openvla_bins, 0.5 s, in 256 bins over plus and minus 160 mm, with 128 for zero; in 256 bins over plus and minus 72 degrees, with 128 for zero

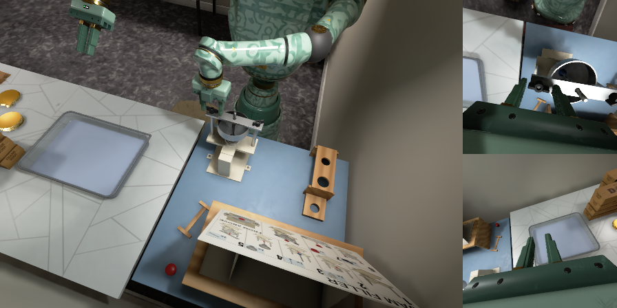R -424 -304 676, -32 93 17, -92 -35 17, 22. L -65 -153 794, -4 53 85, 94 32 -15, 52. Base. Camera 875, 5 -52 -85

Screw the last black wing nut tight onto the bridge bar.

128 128 128 128 128 128 51 128 128 128 128 128 128 3 128 128 128
